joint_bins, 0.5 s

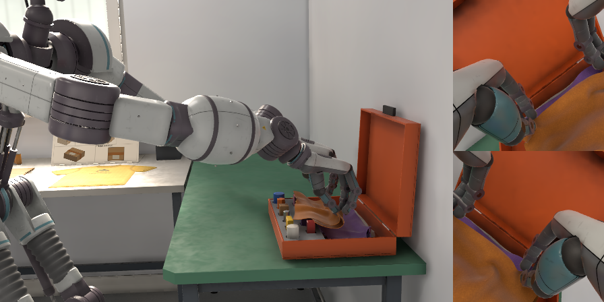R joints 102 17 -97 74 45 -34 46, 892 151 94, 20 14 -97, 79 56 25, 0, tips 22 49 152, 30 68 154, 6 67 153. L joints 57 42 -36 103 13 -72 53, 821 303 96, 24 6 -97, -94 -26 -24, 0, tips 21 -51 151, 30 -68 154, 6 -65 153. Torso joints 468. Camera 1138 -1027 461, -42 89 -18, 91 42 -4

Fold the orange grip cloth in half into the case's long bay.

120 117 131 103 123 145 123 0 128 128 128 128 128 128 128 128 128 128 123 127 110 117 148 128 0 128 128 128 128 128 128 128 128 128 128
